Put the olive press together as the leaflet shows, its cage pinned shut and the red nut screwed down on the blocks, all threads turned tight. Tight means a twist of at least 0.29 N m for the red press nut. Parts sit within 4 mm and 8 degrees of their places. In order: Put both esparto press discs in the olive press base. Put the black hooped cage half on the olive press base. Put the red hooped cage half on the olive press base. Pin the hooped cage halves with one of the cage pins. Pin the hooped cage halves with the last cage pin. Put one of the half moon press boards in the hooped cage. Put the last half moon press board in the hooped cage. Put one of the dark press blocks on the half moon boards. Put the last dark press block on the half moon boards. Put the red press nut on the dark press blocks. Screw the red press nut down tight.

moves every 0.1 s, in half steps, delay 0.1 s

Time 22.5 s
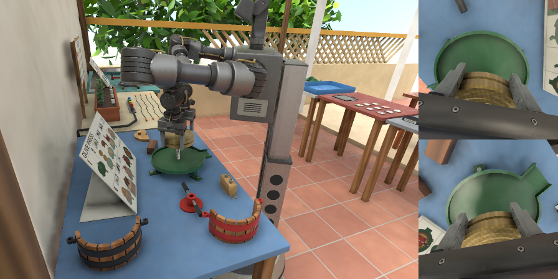C525 R474632525501600497597498478070e463536581 L466632489500600503402499522072e450537434

R497570480e499552482 L505572520
R497566480e499548484 L507566520
R497556480e501546486 L507558520
R497544480 L505546520
R497532480 L507534518
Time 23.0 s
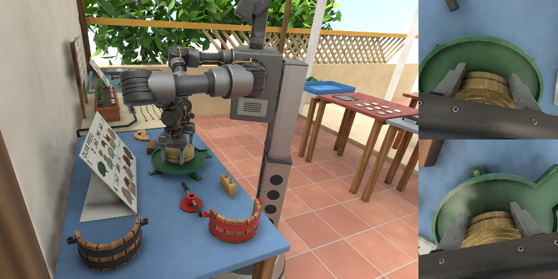C525 R474649525501600497597498478070e463548579 L466649489500600503402499522072e449553435

R498514488 L502514510
R500504496 L502504504
R500496498 L502498502
Le504494494
hold
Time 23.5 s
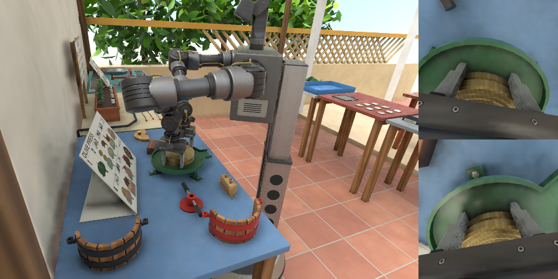C525 R474652525500600495597499477070e462552579 L466652489501600505402500522070e450557433

hold
hold
hold
R500498504500500502510 L500498496500502500510
R502498510 L498498490
R503494514 L497494486
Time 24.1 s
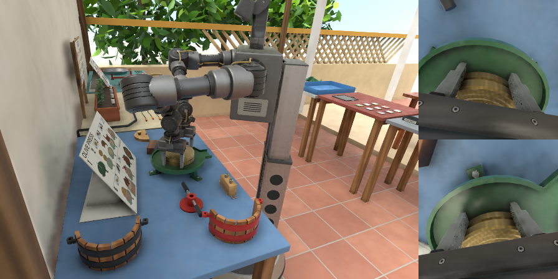C525 R474652525500600495597499477069e462552580 L466652489501600505403500522069e450556433

R503486514 L498486488
R502468508 L498468492
R500450504 L500450498
R500444502 L500442500
R500448502 L500448500
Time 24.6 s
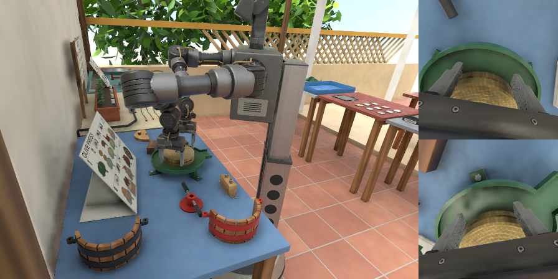C525 R474645527499600495597500477080e462545583 L465645486501600505403500523080e451549429

R502468500 L500468500
R500486500
hold
L500500500
hold
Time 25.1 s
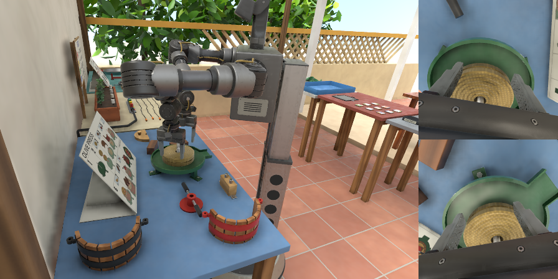C525 R474639527499600495597500477080e462542583 L465639486501600505403500523080e451546429

R502500500 L497498484500502500460
L490500456500510500500
L483500427500516500500
L480500403500522500500e562494406
L478500393498524500500
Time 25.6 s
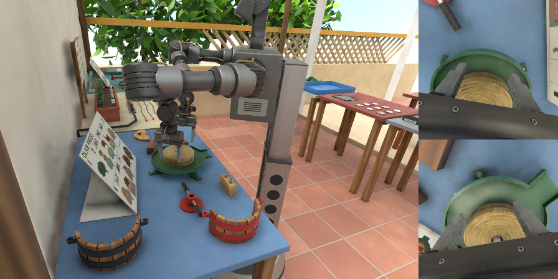C525 R474639528499600495597500477080e462542583 L463639476501600505405500530056e459545415

L476500391498526500500
L476498393498526500500
L476498393498526502500
L476500391498526502500
L476500391498526502500e572500445
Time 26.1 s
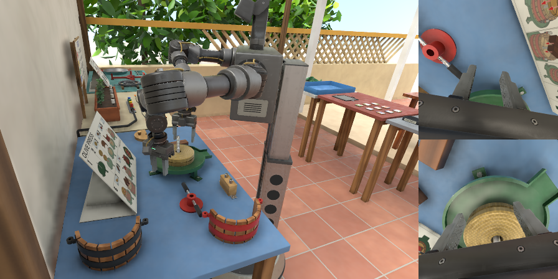C525 R474639527499600495597500477080e462542583 L457639451502600504413500549040e476546397

L476500391498526502500e564498457
L476500391496526502500
L478500393496526500500
L476498393498526500500
L474498393498526502500
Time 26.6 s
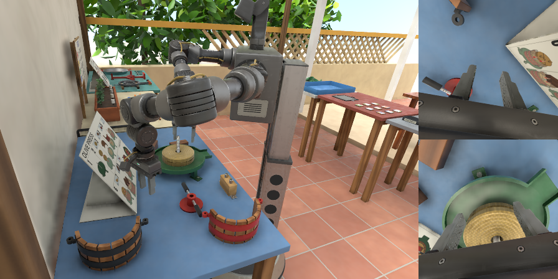C525 R475639527499600495597500477080e462542583 L451639423502600502426500567040e492546385

L476500391498526502500
L476500391498526502500
L476500391498526502500
L476500393498526502500e502496500
L474500393496526502500e490492504
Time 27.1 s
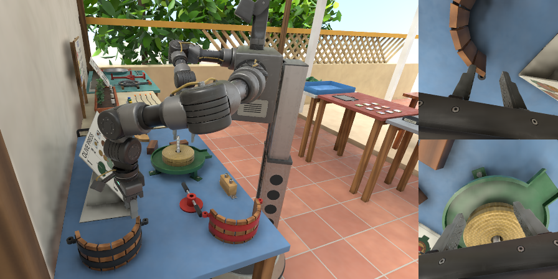C525 R475639527499600495597500477080e462542583 L445639393501600502445499583040e499548382

L474498401496524502500
L479498419498520502500
L486498445498514502500
L493500474
hold
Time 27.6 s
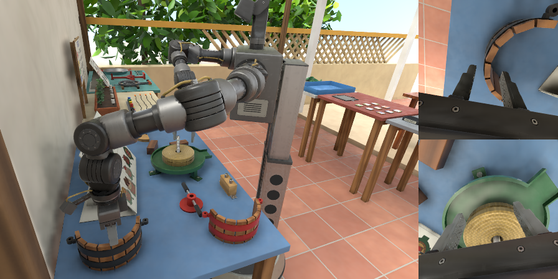C525 R474639527499600495597500477080e462542583 L440639373500600501459499591040e496547383

hold
hold
hold
L496518502
L492536504500502500500
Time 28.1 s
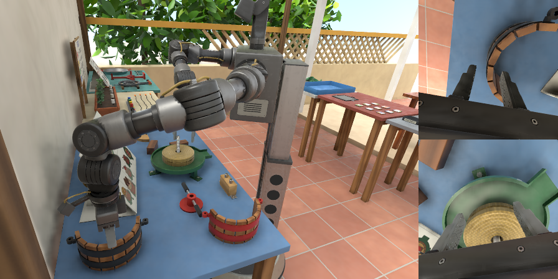C525 R474639527499600495597500477080e462542583 L440639372500600500460500592040e495547384

L492548504
L494548502
L498544502500500500500
L500536502
L500520500
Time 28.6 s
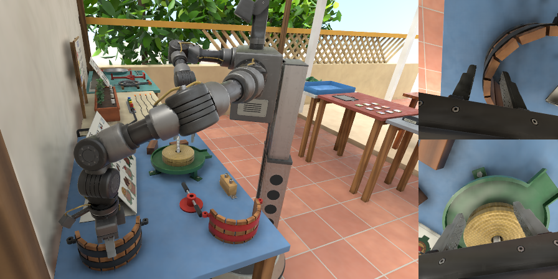C525 R474639527499600495597500477080e462542583 L438651373500600500461500592040e490552386

L500506500
hold
hold
hold
R500500500500500500460 L500498500500500500460
hold
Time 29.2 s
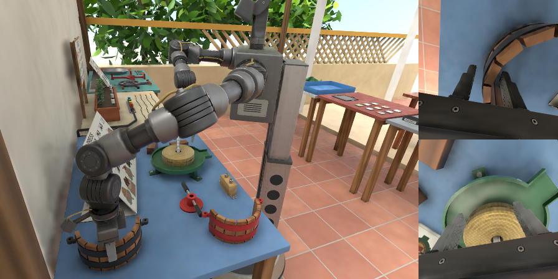C525 R474639527499600495597500477080e462542583 L438653373500600500461500592040e490552386

hold
hold
hold
hold
R500500504500496500500 L502496500
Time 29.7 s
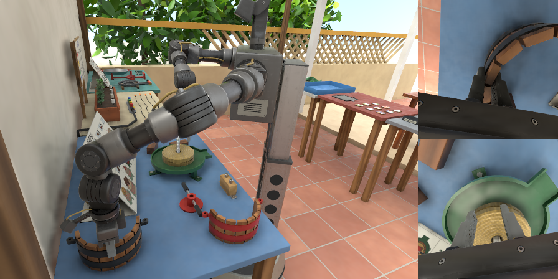C525 R474639527499600495597500477040e462542583 L438653373500600500461500592012e490552386

R499498522500478500500 L502470502
R496496544500458500500e497480538 L502438504
R494494562502440500500 L504404512500504500500
R497494572502430500500 L515388523500508500500
R495494574502426500500 L530392543500516500500
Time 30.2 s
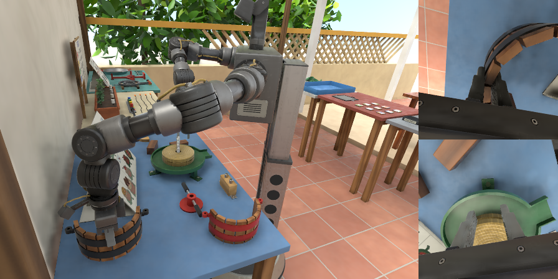C525 R473638538501600496599500516040e462538592 L439637375500600499463501593012e496547383

R495496572502428502500 L542412558502524500500
R495496566502432502500 L551444568502530500500
R494496562502438502500e506478546 L551468572502530500500
R492496562502436502500 L551484582502534500500
R493494566502432502500 L546488596502538498500
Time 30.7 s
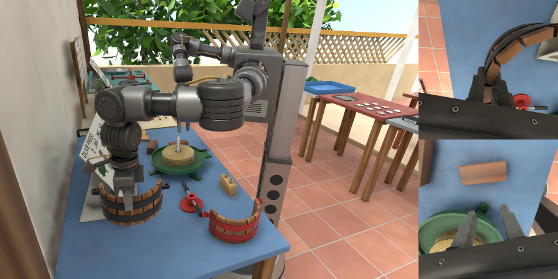C525 R472637555501600498573500568040e463533606 L451624391500600499487501599012e509544379

R493494570502428502500 L536490605502540498500
R493496574502426502500 L524490609502540500500
R493496568502432502500e514482554 L514492612502540500500
R492496558502440502500e514482546 L508492614502540500500e443466526
R494496542500456502500 L502490616502542498500
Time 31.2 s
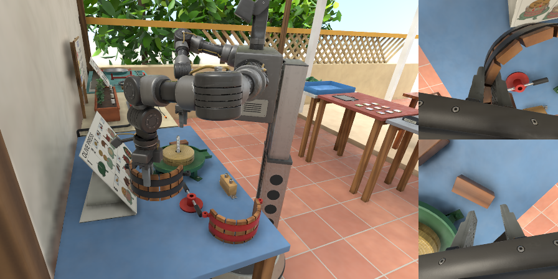C525 R470636572500600500521500598040e466529620 L457622418500600499522501598012e502538382

R497498522500478500500 L497490618502542498500
R500500506 L491490620502540500500
L487492623502540500500
L487492621502542500500e407456580
L487492621502542498500e407460592
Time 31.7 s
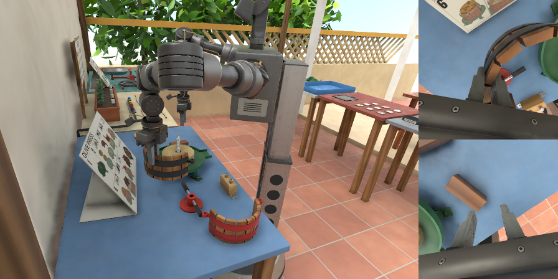C525 R469636574500600500512500599040e467528622 L455620447500600499554501584012e479527398

L487490621502540498500e416464595
L487490623502540498500e420472603
L487492621502542500500e428476607
L487494619502542500500e436482609
L487500619502540500500e442492610
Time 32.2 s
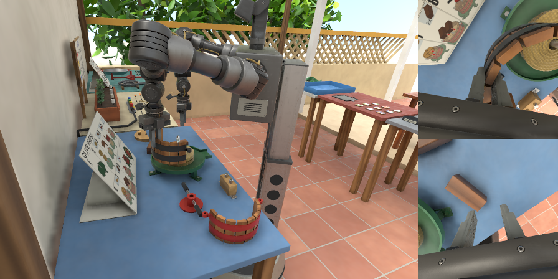C525 R469636574500600500512500599040e467528622 L451619477500600499580501559012e459520424

L487506619502540498500e448498612
L490518600502534498500e460510598
L493530572502524500500e471518571
L497528538502512500500
L501516514
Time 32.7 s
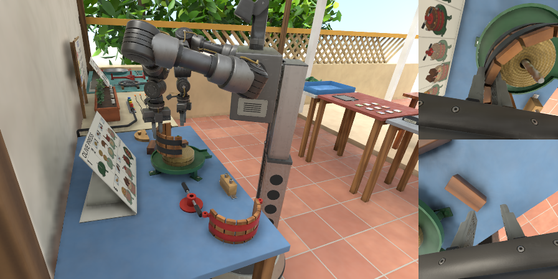C525 R469636575500600500512500599040e467529622 L448624498500600499593500538012e450522444

hold
hold
hold
hold
hold
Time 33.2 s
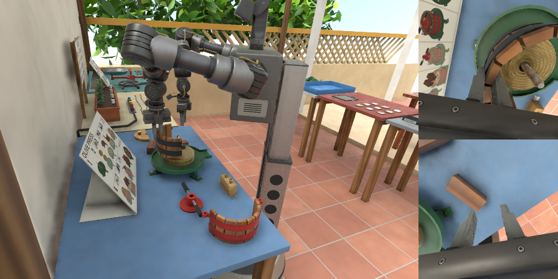C525 R469636574500600500512500599040e467529622 L448625499500600500593500537012e449523447

L504518500500502500500
L510540502
L510548502
L506542502
L504534502
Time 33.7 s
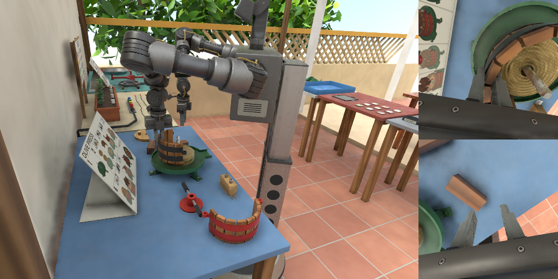C525 R469636574500600500512500599040e467529622 L450633499500600500593500536012e447530448

L504530502
L502516500
hold
hold
L502502500500500500520
hold
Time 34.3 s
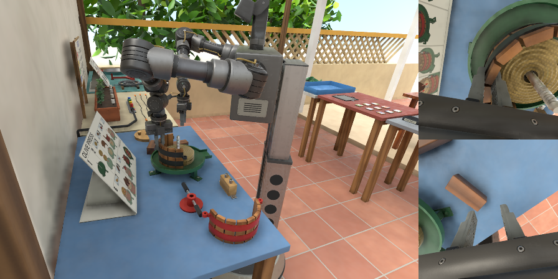C525 R470636574500600500512500599040e467529622 L450638499500600500593500536012e446534449

hold
L500500500
R500496500 L500494500
R492482502 L500472500
R484466503 L500448498
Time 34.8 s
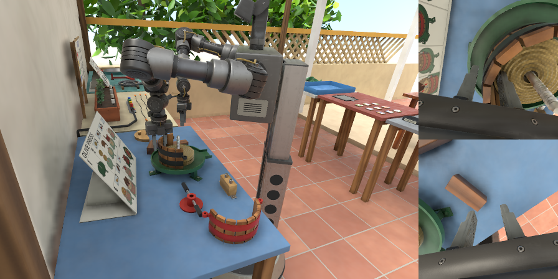C525 R469636574500600500512500599040e467527623 L450637499500600500593500536032e446533449

R476448503 L497434484500492500500
R472440505 L497438464500480500500e524448457
R472444505 L491462430500464500500
R478458501 L488492400500450500500
R488476500 L486516384500442500500
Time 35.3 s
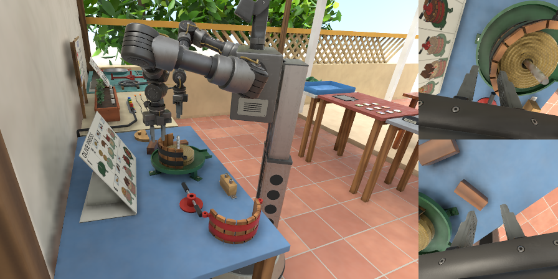C525 R463623576500600500512500599040e471518625 L449624490500600500585500552032e453524434

R494490498 L483524383500440500500
L484528385500440500500e550548398
L486528388498440500500
L488530390498442500500
L486530390498442500500
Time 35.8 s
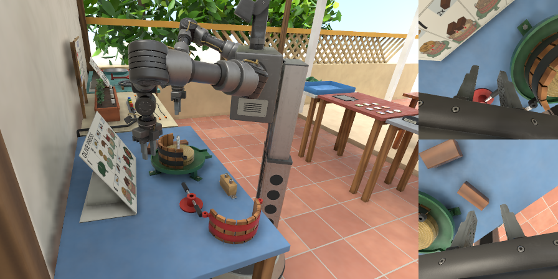C525 R462621575500600500512500599040e471517626 L445631461500600500547500588032e466534408

L488526404500450500500
L491520422500460500500
L494510456500478502500
hold
hold
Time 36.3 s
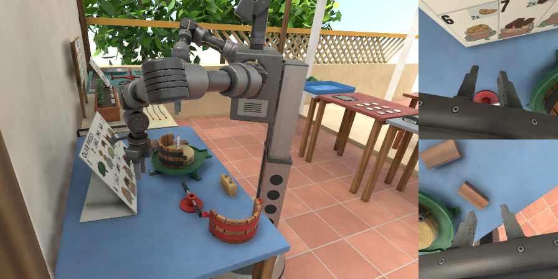C525 R462621575500600500512500599040e471517626 L443636442500600501515499599032e475539398

L500500504498500500500
hold
hold
B500500503
L500498500 B502500510
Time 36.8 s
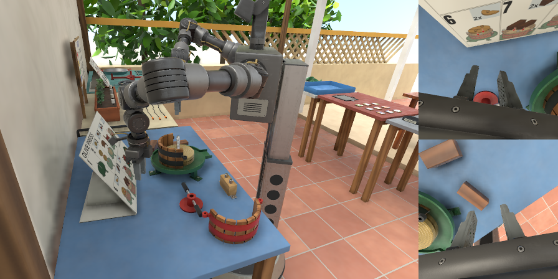C525 R462621575500600500512500599040e471517625 L442636442500600500515500599032e475539398

B504500520
L500500498 B506500531
B507500542
R498500496 L502502496 B509500551
R500500496 B511501560
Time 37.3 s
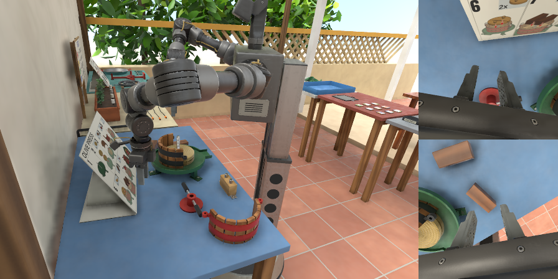C525 R456621565500600500502500600040e457517614 L449636430500600500505500600032e488539389

B512501567
B513501574
R500500498500498500500 L500500498 B514501578
B515501582
B515501584
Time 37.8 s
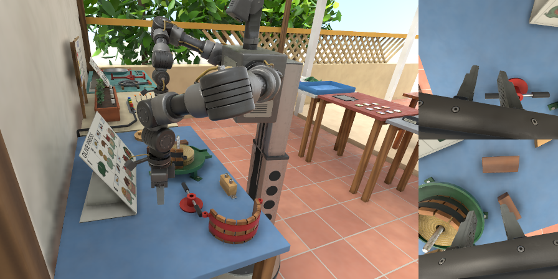C525 R445621540500600500479500598040e437517591 L469636408500600500483500598032e514539377

B515501586
L502498501 B515501585
B515501582
B514501578
B513501573
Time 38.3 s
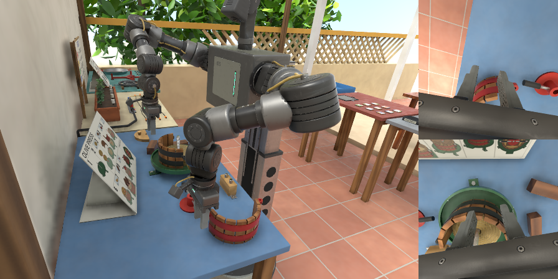C525 R440621501500600500449500586040e415517543 L505636383500600500452500588032e561539368

B512501567
B510501558
L499500501 B509501550
B507501540
R498500504 B506501529
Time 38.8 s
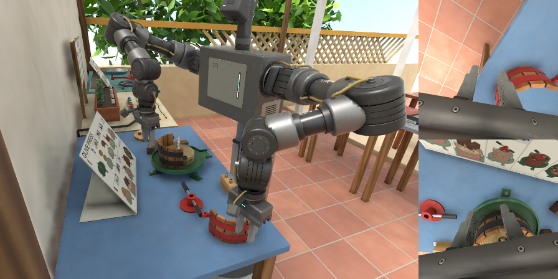C525 R443621477500600500433500574040e411517517 L531636375500600500435500576032e585539371

L497498503 B503500519
L497498503 B501500509
R498498504500502500500 L497498503 B496500508
B488500517
R501498502 B478500533
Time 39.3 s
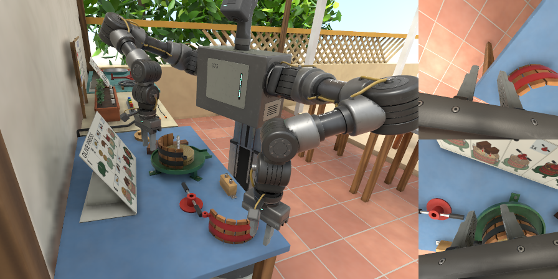C525 R445621470501600501428500569040e412517508 L540636374500600500430500572032e596539375

L510498502 B469499547
R511496501 B462498559
B455498568
B450497575
R499498503498498501500 B448496579
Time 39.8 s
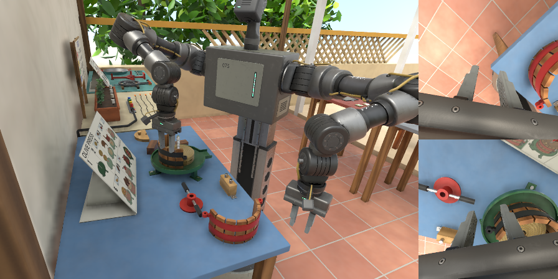C525 R466621467500600501418500557040e426517499 L575636387500600500420500560032e629539396

L500498504 B446496583
B445496581
R501500502 B447496578
B451496574
B456497564
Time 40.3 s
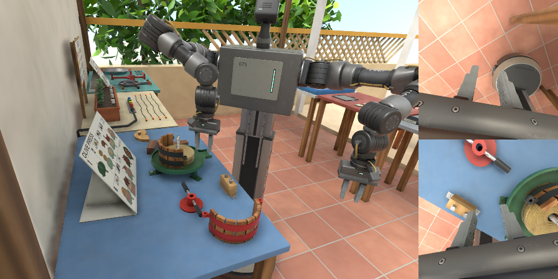C525 R502621470500600500405500531040e455517489 L629636424500600500406500535032e678539447

B463498553
R493502497 B470498543
L496500496 B479499531
L496500494 B488499517
R496502498502502500500 B496499502
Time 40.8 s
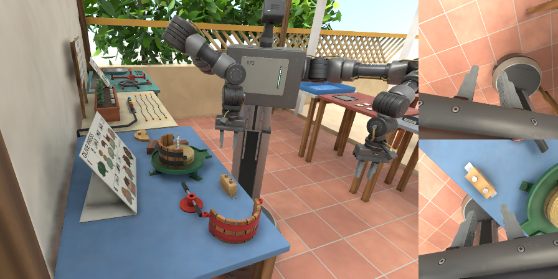C525 R524621477500600500401500513040e474517487 L658636456500600500401500517032e702539486

B499499492
B499499481
B497499471
R498498504 L498498502 B496500461
B494500452
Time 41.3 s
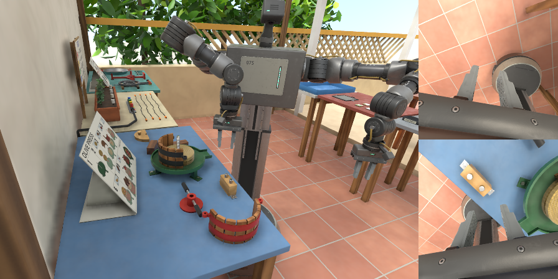C525 R520621480500600501402500517040e471517492 L653636453500600500402500520032e698539483

L496498499 B494500444
L496500499 B493500437
R498500500 B492500429
L498500500 B491500424
R499498504 L499498502500502500500 B490500419
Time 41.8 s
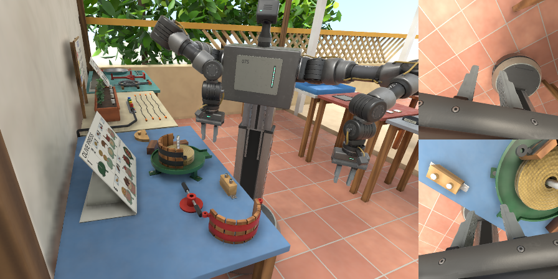C525 R500621498500600501408500539040e453517524 L623636441500600500409500542032e670539457

B490500416
B490500413
B490500411
B490500411
B490500412
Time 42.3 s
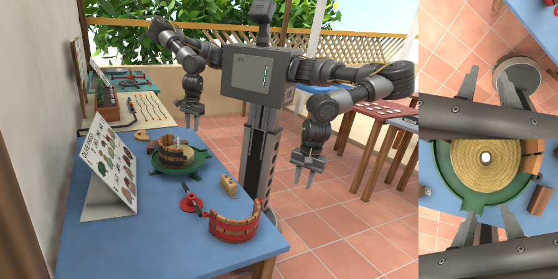C525 R481621527500600501424500565040e444517566 L581636437500600500426500568032e631539438

B490500414
B490500419
B491500423
B492500430
B492500436
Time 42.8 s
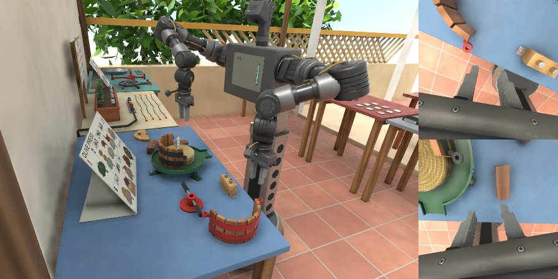C525 R472621559500600500445500583040e447517606 L542636444500600500448500585032e591539431

B493500445
R501500498 L503500499 B494500453
B495500462
B496499473
L501500498500498500500 B498499484
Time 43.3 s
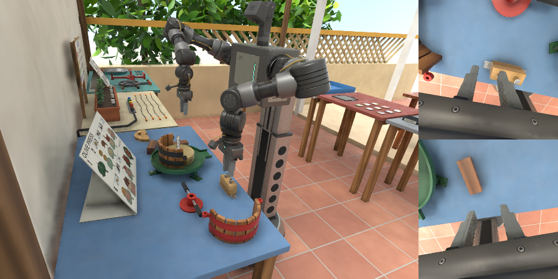C525 R470621579500600500460500592040e453517627 L521636453500600500463500593032e569539432

R502500496 L504500497
hold
hold
R500498500
hold
